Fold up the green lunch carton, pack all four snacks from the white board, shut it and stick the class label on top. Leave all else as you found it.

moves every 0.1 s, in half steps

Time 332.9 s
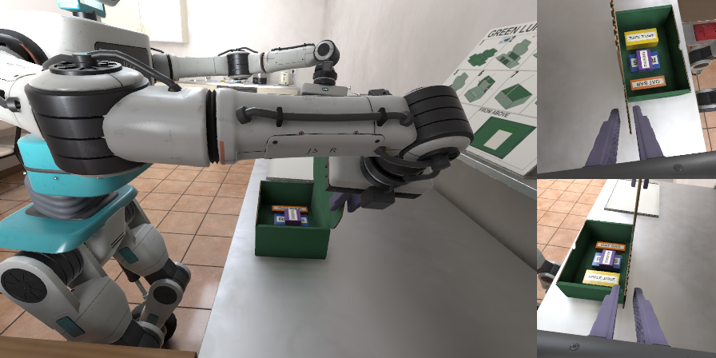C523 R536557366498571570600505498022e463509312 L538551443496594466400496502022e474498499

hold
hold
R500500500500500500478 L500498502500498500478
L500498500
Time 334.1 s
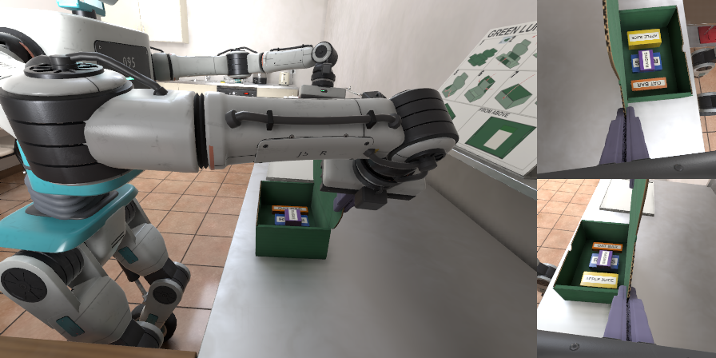C523 R536557366503571570600504492002e459510308 L537551443498594466400496495002e473497501

R488500503498532502500 L488500497500468500500
R486500503498534502500 L488500497500466502500
R486500503498536502500 L488500497500464502500
R486500505498536502500e458482459 L490500495500464500500
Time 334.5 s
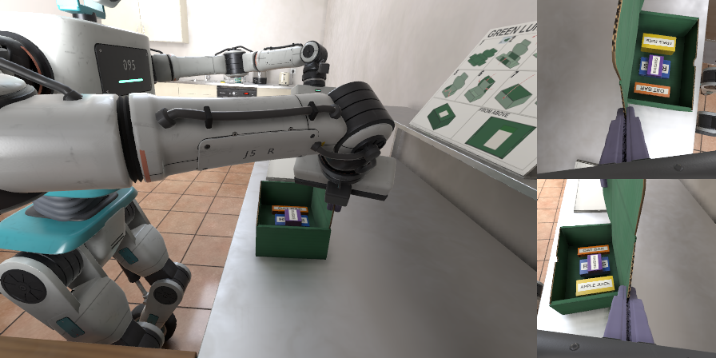C523 R533557367519572567595504469002e449510295 L535551442506594467404496473002e470496508

R488500505498534502500 L490500495502464500500
R488500507498534502500 L490500495502462502500
R490500507498536502500 L490500493502462502500
R489500509498534502500 L490500493502464502500
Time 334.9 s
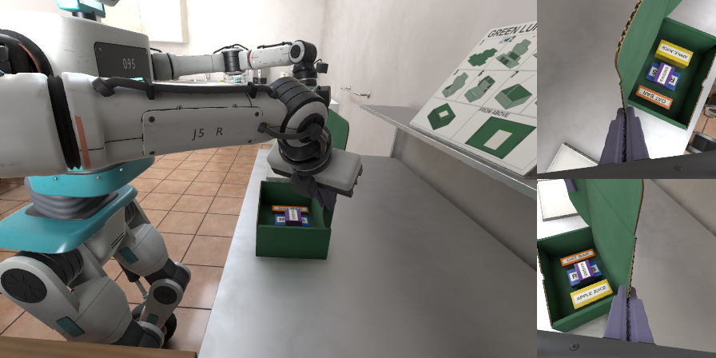C523 R531557368537572558583503444002e441506289 L533551441515595471415497447002e468494512

R489500509498534502500 L490500493502464502500
R489500509498534502500 L492500494502464502500
R489500509498534504500 L492500494502464502500
R491500510500534502500 L492500492502464500500
